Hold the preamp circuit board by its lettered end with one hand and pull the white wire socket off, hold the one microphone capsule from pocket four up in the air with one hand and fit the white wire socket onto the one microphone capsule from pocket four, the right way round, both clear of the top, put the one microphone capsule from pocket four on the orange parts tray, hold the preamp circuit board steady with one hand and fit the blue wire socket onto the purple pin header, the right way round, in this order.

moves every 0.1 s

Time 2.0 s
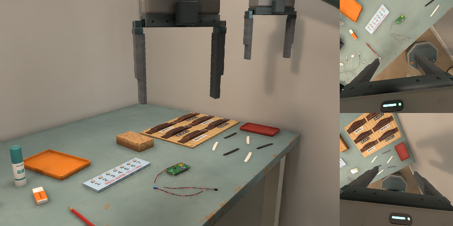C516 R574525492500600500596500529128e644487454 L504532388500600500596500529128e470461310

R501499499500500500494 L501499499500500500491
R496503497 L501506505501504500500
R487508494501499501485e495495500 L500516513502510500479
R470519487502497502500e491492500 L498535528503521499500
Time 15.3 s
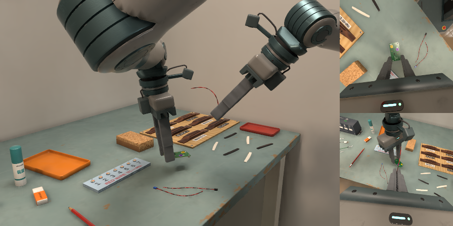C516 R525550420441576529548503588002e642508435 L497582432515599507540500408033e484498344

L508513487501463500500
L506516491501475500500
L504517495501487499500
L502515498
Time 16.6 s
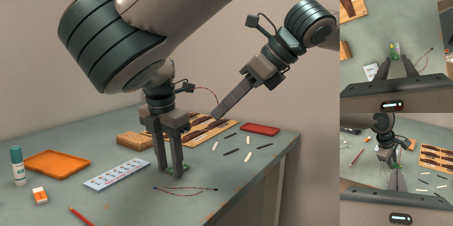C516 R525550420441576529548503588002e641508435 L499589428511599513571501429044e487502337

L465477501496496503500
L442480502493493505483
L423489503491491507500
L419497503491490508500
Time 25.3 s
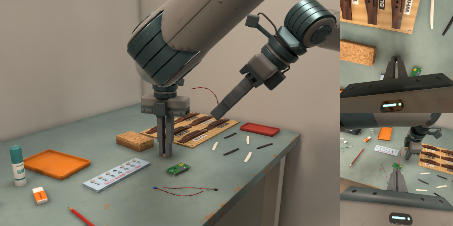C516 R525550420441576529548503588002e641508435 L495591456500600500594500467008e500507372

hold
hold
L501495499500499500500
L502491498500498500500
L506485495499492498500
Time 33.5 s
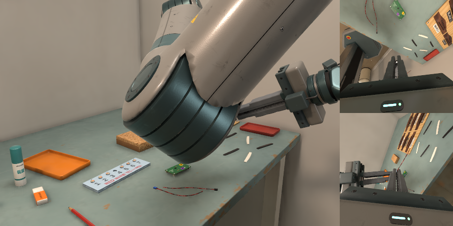C516 R539550427428542555548588495018e671542384 L535553424543588521482486597008e504520330

hold
hold
hold
hold
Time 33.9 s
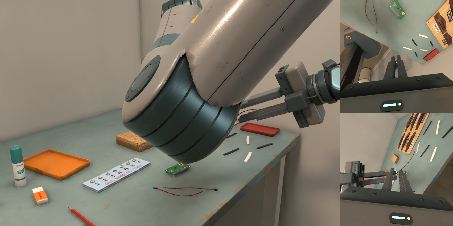C516 R539550427428543555548588495020e670542384 L535553424543588521482486597008e504520330

hold
hold
hold
hold
L498500499
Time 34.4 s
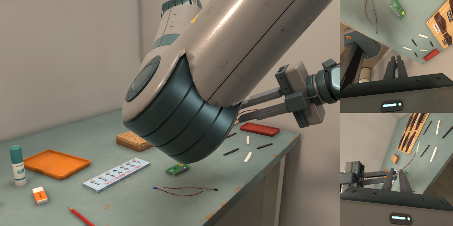C516 R539550427428542555548588495020e670542384 L535553424543588521482486597008e504520330

R503498499 L493503498
R511494498 L483506498500501501500
R520489496 L473509498500502502500
R529485493e523502500 L457512501500506506500
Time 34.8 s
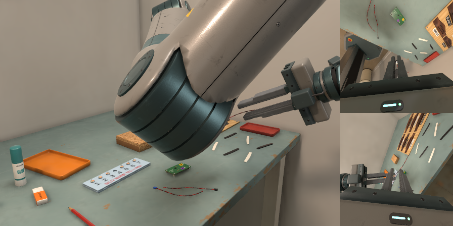C516 R543548426428543555548588495020e673542383 L528556424543588520484486598008e502518329

R532483491e525502499 L443513503500509510500
R524487493 L430513506500512513500
L424514507500513515500
L419513507500514516500
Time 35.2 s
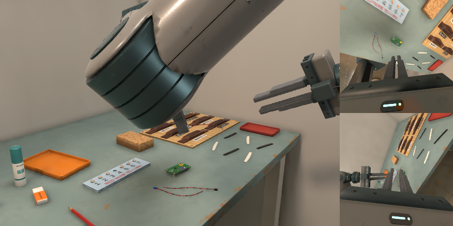C516 R551544425428543555548588495020e680543383 L504561426532594514501485599008e494511332

L419513507500515516500
L419513508500515517500
L420513508501515517500
L419513508501515517500
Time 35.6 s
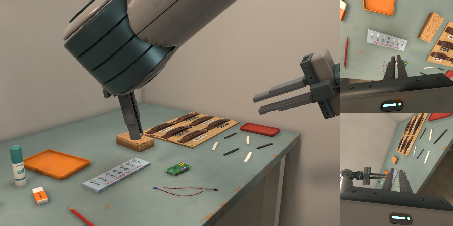C516 R550544425428543555548588495020e680543383 L475566429516598509522487597008e487503339

L419513508501516517500
L419513508500516517500
L420513508500515517500
L422513508501515517500
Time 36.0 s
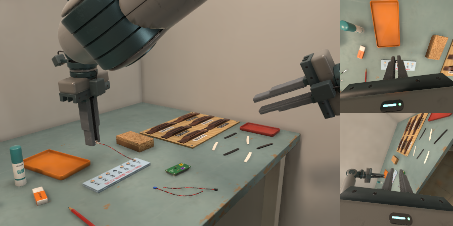C516 R551544425428543555548588495020e680543383 L446572431500600508541493591008e484497348

L427515507501514516500
R502499499 L442520506501512514500
L459524504500508511500
L478523503500505507500
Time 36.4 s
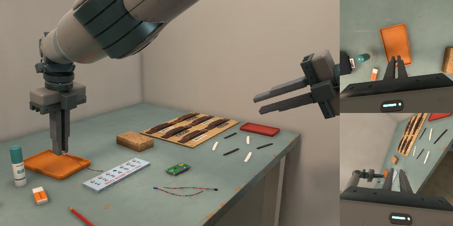C516 R551545425428543555548588495020e680543383 L426579433487599509554499584008e484494358

L491519502
L499511501
L502504500
hold
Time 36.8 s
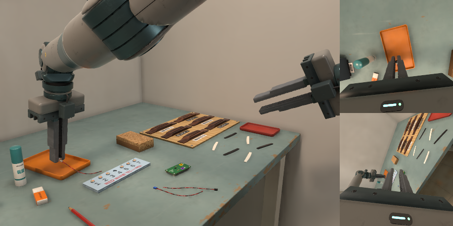C516 R551544425428543555548588495020e680543383 L425583433485598509555501584008e486495362

hold
hold
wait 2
L502502499
L502507499
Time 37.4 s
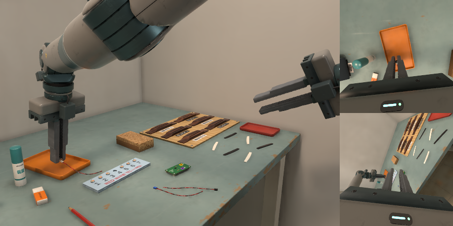C516 R551544425428543555548588495020e680543383 L425584433485599509555500584008e486495362

L502511499
L501512499
L501510499
L501506499500500500510
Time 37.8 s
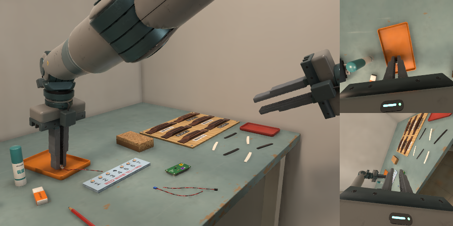C516 R551544425428543555548588495020e680543383 L425589433486599509555500584008e488496365

hold
hold
hold
hold
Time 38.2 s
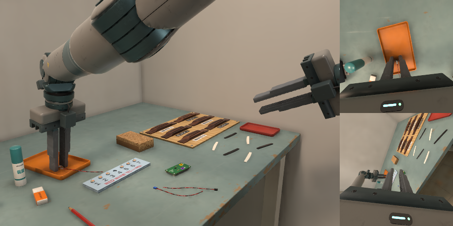C516 R551544425428542555548588495020e680543383 L425589433486599509555500584018e488496366

hold
hold
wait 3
L502490499
L503482498501500500495
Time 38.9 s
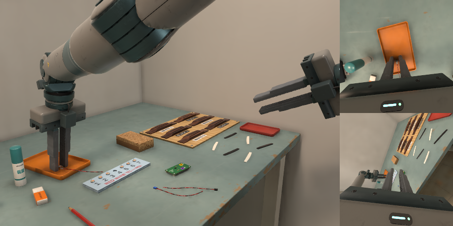C516 R551544425428543555548588495020e680543383 L425589433486599509555500584018e488496365

L510473495500499500500
L521470491499499499500
L540476485498499497500
L557486478498499496500
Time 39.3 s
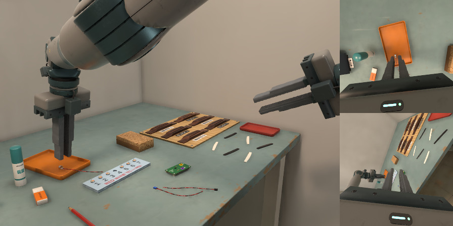C516 R551544425428542555548588495020e680543383 L431580431486599508554500584013e485497354

L571496473497498495500e498509453
L577500471497498494500
L580502470496498493500
L581504469496498493500
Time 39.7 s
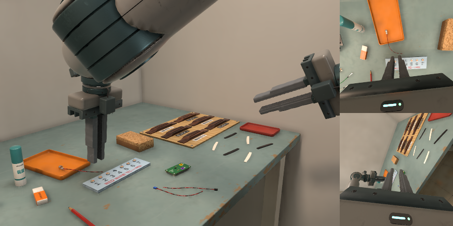C516 R551544424428542555548588495020e680543383 L456579422491599505552500585013e485500338

L579505470496498494500
L575507471497498494500
L562511477497498495500
L545516483498498496500
